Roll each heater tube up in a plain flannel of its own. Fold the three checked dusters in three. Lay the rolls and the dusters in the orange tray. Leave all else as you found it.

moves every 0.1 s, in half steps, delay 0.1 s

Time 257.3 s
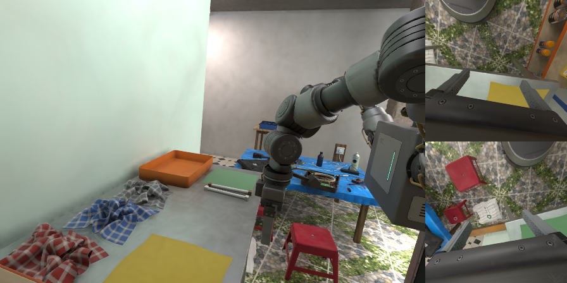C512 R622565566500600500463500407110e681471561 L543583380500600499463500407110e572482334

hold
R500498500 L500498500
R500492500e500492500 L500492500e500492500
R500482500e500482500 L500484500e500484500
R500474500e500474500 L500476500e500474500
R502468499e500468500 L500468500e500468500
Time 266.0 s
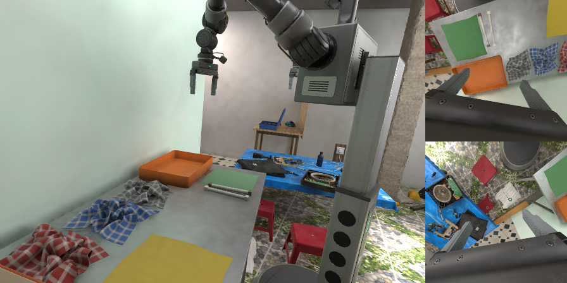C512 R625487641500600500434500425110e676393618 L489504493500600499434500425110e503404435

B500500574
L502498499 B500500571
B500500564
B500500555
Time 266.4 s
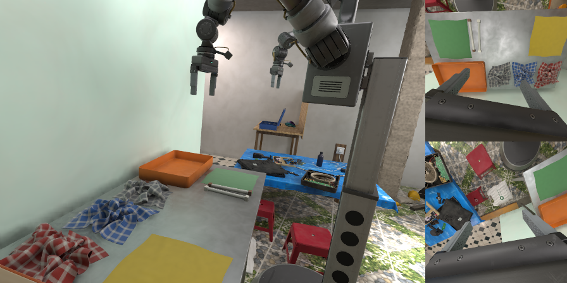C512 R593486635500600500452500412110e649393623 L492504461500600500451500413110e517404409

B500500545
L502498504 B500500531
R505500502 B500500517
R506500504 L502498506
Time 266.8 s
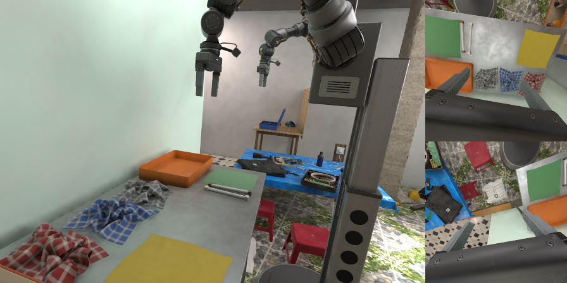C512 R576486628500600500463500407110e635393624 L496504444500600500462500407110e525404397

hold
hold
hold
hold
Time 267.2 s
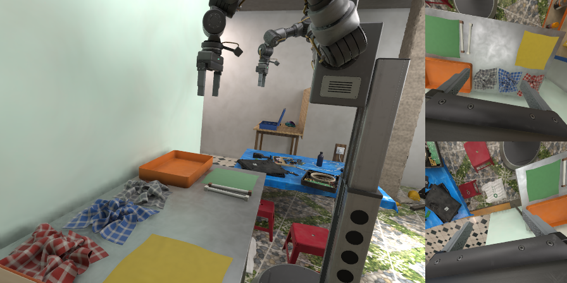C512 R576486629500600500463500407110e635393624 L496504444500600499463499407110e525403397

hold
hold
hold
hold
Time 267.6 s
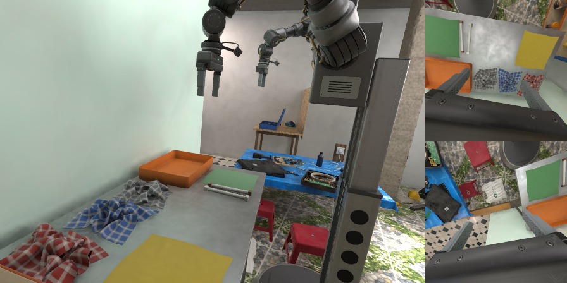C512 R576486629500600500463500407110e635393624 L496504444500600500463500407110e525403398

E500508
E498530
E497557
E496572
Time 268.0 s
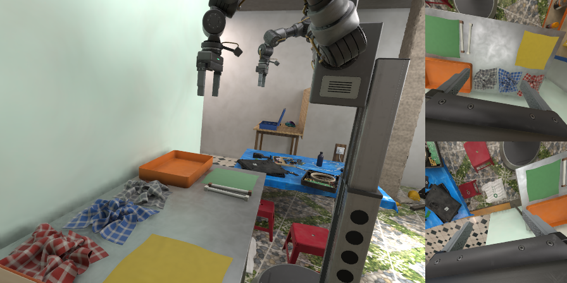C512 R576486629500600500463500407110e635393624 L496504444500600499463500407110e525403398

E496565
hold
hold
hold
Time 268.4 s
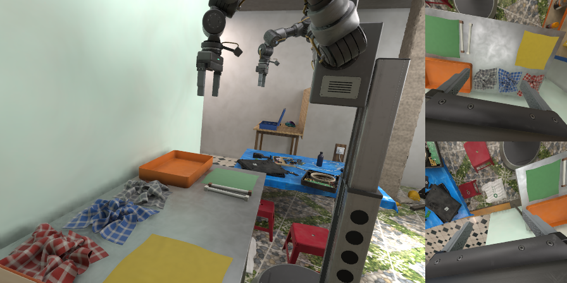C512 R576486629500600500463500407110e635393624 L496504444500600499463500407110e525403398

hold
hold
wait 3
L499500498
L500500496
